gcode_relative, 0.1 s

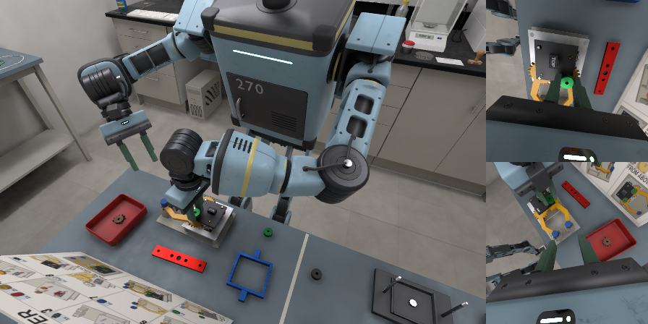R 458 -176 157, 21 57 -79, 94 -34 0, 42. L 479 -8 74, 0 0 -100, 100 -1 0, 23. Base. Camera 750 276 618, -63 -34 -70, -48 88 1

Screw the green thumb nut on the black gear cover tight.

T2 G91 G1 X0.0 Y0.0 Z0.0 A0.0 B0.0 C0.2 S0.0
